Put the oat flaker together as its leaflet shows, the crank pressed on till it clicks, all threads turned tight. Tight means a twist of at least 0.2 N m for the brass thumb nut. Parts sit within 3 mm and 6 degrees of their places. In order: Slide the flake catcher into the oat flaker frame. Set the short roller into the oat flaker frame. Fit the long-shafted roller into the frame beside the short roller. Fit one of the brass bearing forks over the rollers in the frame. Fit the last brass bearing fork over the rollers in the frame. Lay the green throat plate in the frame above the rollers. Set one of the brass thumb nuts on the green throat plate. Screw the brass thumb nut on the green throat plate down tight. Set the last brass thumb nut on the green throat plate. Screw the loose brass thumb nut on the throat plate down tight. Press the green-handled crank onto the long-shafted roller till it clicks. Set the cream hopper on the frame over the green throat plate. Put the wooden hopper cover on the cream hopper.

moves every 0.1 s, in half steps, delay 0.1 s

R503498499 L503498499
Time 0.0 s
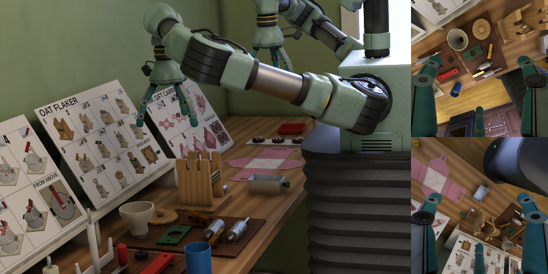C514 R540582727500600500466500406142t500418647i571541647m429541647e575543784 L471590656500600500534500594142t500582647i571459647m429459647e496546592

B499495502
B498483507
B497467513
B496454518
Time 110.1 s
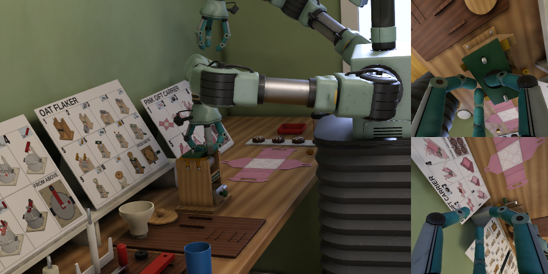C514 R499562793479597510516513402042t500471647i525515647m475515647e574535800 L491628705502600500408502540018t500522633i511491632m487492631e502569635

R499504493 L501494498t500497500
R495516487499498497500 L501488498t500499500
R489538472498496495500 L502476496
R480560459498494490500 L500464496i501501500
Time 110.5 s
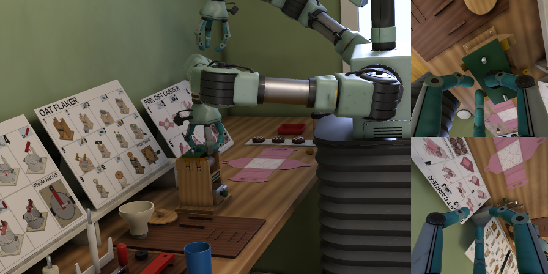C514 R499563793479597509516513402042t500471647i525515647m475515647e574536800 L491628705502600500408502540021t500519633i516490632m484491632e503568635

R471582446498494490500 L497454492t500508500i508497500m492496500
R465596439496494489500 L495448487t500514502i515492505m485492505
R464604436495494491500 L492448476t500517508i521488514m479488514
R465606434497494492500 L486448464500498500500t500523513i522487513m477487513
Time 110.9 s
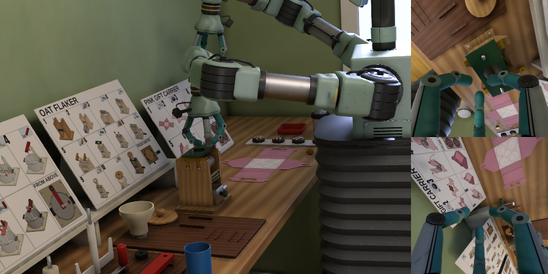C514 R494576785484598508520511403042t500471647i525515647m475515647e568542799 L490622704502600500408502540035t500526633i522487633m478488633e503564635

R467606435497496492500 L479452452t500525510i524486508m476486508
R467606435497496492500 L474456439t500521505
R468608438496496494500 L469462427500498500500
R467608440498496495500 L462466417t500505500
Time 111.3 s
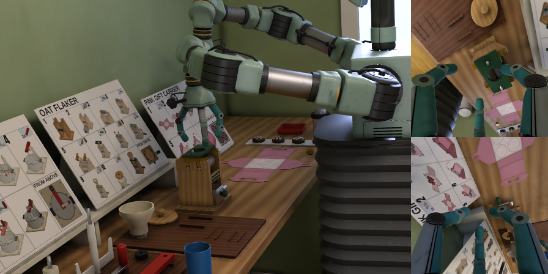C514 R488594775489599505523508403042t500471647i525515647m475515647e559552796 L487614697502600500408502539096t500554646i549472647m451472646e505559629

R469610440498496495500 L458470408500498500500t500503500
R469610440496496494500 L454474402499498502500
R470612443496496494500 L452478394
R469612445496494494500 L451482391499498502500
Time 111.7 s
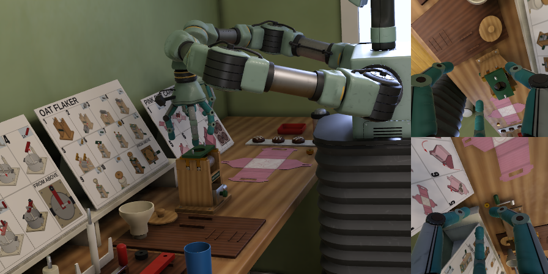C514 R483612765493600504526506404042t500471647i525515647m475515647e551563792 L480609683502600500408501538105t500560646i553470646m448470646e507556618

R472612448496494494500 L448486388500498500500
R473614451496494494500 L448490388500496500500
R477614456496496494500 L448494388
R481612462498496495500 L449500390499498502500
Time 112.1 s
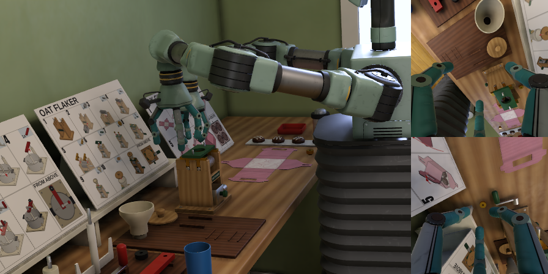C514 R477634755497600501529502404042t500471647i525515647m475515647e543578783 L470607663502600501407501537105t500561647i553470646m448470646e511554604

R487598472 L452504394499498502500
R493578483499498497500 L453508399
R497550492 L457512406499498502500
R500524496 L462516415499498502500
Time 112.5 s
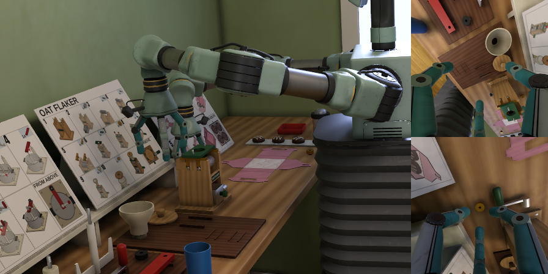C514 R474649750500600501531501405042t500471647i525515647m475515647e540585778 L462608647501600501407501535105t500561647i553470646m448470646e513555597

L466522423
L472526435499498502500
L477530447
L482532460
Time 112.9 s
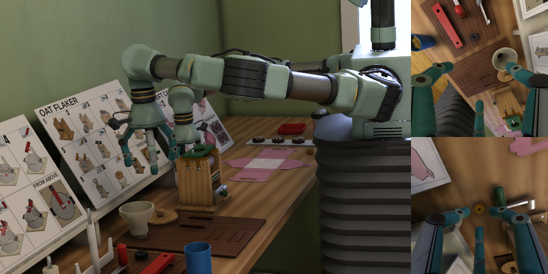C514 R474652750500600500531500405042t500471647i525515647m475515647e539587777 L455612632501600501406500534105t500561647i553470646m448470646e514559592

L489532472
L494526484
L500514491
hold
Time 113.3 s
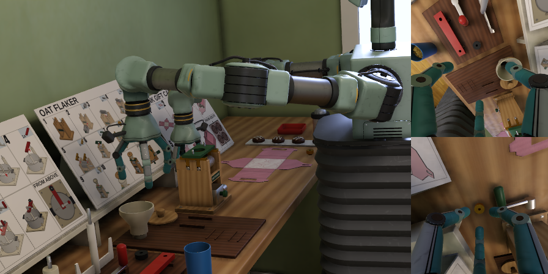C514 R474652750500600500531500405042t500471647i525515647m475515647e539587777 L453617627500600501406500534105t500561647i553470646m448470646e514562591

hold
L504498502
hold
hold
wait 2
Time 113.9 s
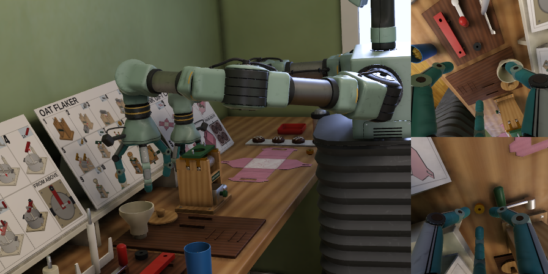C514 R474652750500600500531500405042t500471647i525515647m475515647e539587777 L453618627500600501406500534105t500561647i553470646m448470646e514562591

R505496503 L505496504
L505494507
hold
hold
hold
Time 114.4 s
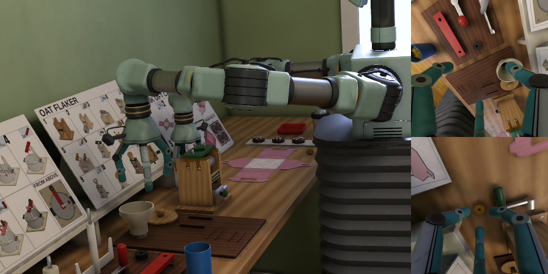C514 R474652750500600500531500405042t500471647i525515647m475515647e540587777 L453618627500600501406500534105t500561647i553470646m448470646e514562591

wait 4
R504506502
R503514499
R503530499
R501540498t500503500i498498500m502498500
R503546499t500504499i495496498m504497499
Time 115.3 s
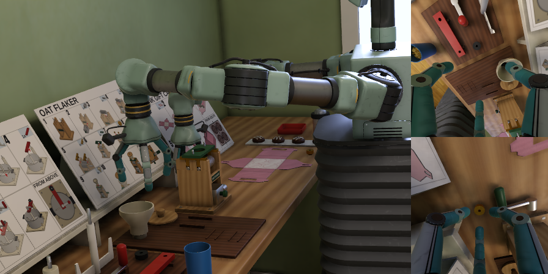C514 R474654750500600500531500405042t500471647i525515647m475515647e539589777 L453618627500600501406500534105t500561647i553470646m448470646e514562591

R503544499t500502500i498498500m502498500 L504498502
R504534500
R504520502t500503500i497499500m503499500
R504508502t500505500i495497500m504498500
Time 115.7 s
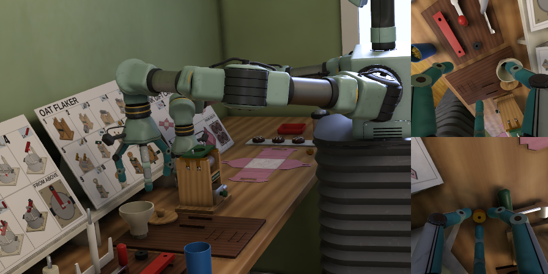C514 R474662749500600500531500405036t500474647i522513647m477513646e539594775 L453618627500600501406500534105t500561647i553470646m448470646e514562591

Rt500505500m504498500
Rt500505500i496497500m504498500
Rt500505500i495497500m504498500
Rt500505500i495497500m504498500
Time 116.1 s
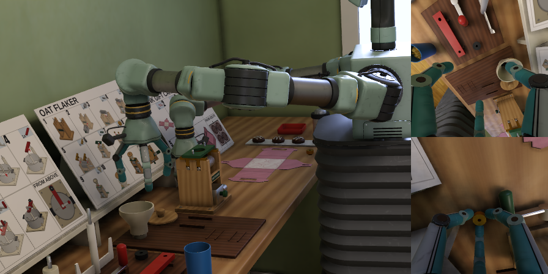C514 R474663750500600500531500405025t500480647i517510647m481511646e539594775 L453618627500600501406500534105t500561647i553470646m448470646e514562591

Rt500500499i499500500m502499500
Rt500504498i494497497m505497498
Rt500508496i489494494m510494495
Rt500510496i487493493m512493494
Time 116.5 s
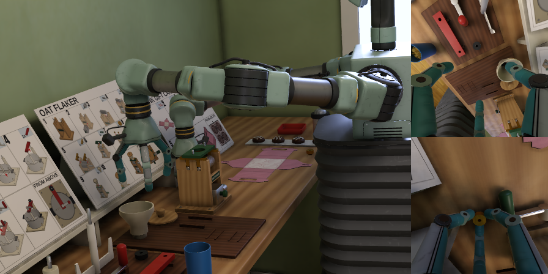C514 R474663750500600500531500405022t500481646i516509647m483510647e539594775 L453618627500600501406500534105t500561647i553470646m448470646e514562591

Rt500507497i490495495m510495495
Ri491495495
hold
hold
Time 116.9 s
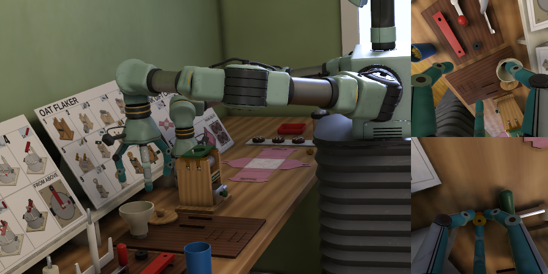C514 R474663749500600500531500405020t500482646i515508646m484510646e539594775 L453618627500600501406500534105t500561647i553470646m448470646e514562591

R504490500
R507480499
R509460495500496500500
R511438492500492500500
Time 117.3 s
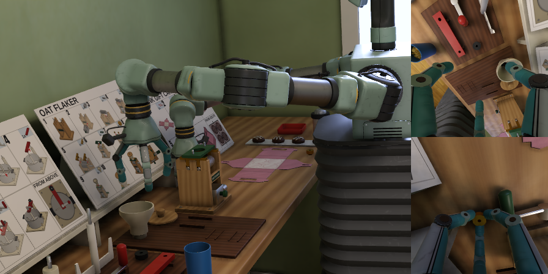C514 R474662749500600500531500405020t500482646i515508646m484510646e539593776 L453618627500600501406500534105t500561647i553470646m448470646e514562591

R512410488500482500500
R514386485500472500500e500436504
R516370481500454500500
R516364477500440500500
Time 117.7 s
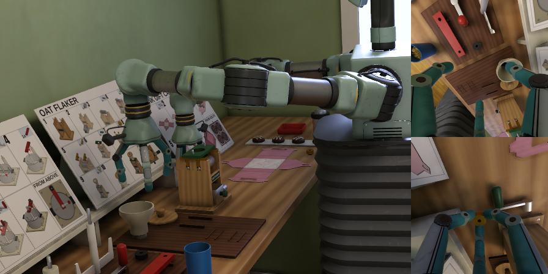C514 R475648747500600501541500409020t500482646i515508646m484510646e540583778 L453618627500600501406500534105t500561647i553470646m448470646e514562591

R516364472500422500500
R516368468498410499500m509494495
R515378465498402499500
R512390461500400500500
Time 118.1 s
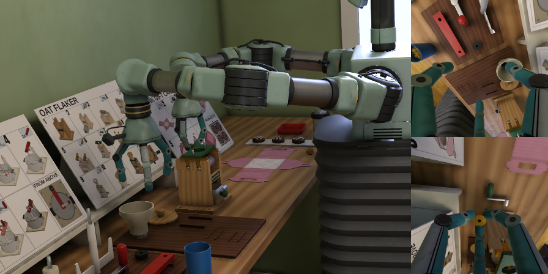C514 R477626742500600500576500435020t500482646i515508646m484510646e540567776 L453618627500600501406500534105t500561647i553470646m448470646e514562591

R512402457500398500500t500508496i488495494m511493494
R511412454501398498500t500509496i487494494m513492493
R511424454501396498500t500510496i487494493
R509434453500396500500i487493493
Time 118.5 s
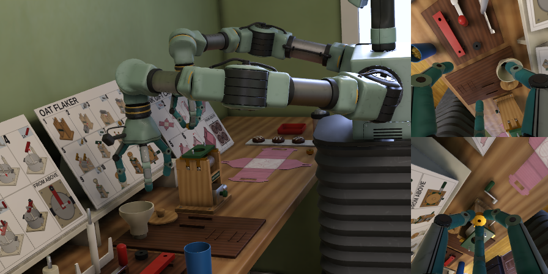C514 R479611736500600500598500481019t500483646i515508646m484509646e541558771 L453618627500600501406500534105t500561647i553470646m448470646e514562591

R508446451500396500500
R508454451498398499500
R509464449500398500500
R508470448500398500500
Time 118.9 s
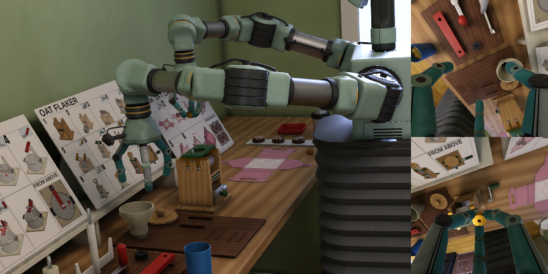C514 R480601727500600501589499546019t500483646i514508646m484509646e540549762 L453618627500600501406500534105t500561647i553470646m448470646e514562591

R508480448499396502500
R507486450498396499500
R506494452498396499500
R505498453500398500500
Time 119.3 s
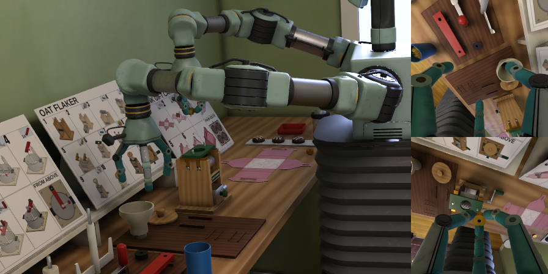C514 R480598718500600500548500588019t500483646i514508646m484509646e540547755 L453618627500600501406500534105t500561647i553470646m448470646e514562591

R505506453499398502500
R504510455499398502500
R506514456500396500500
R504518460500396500500
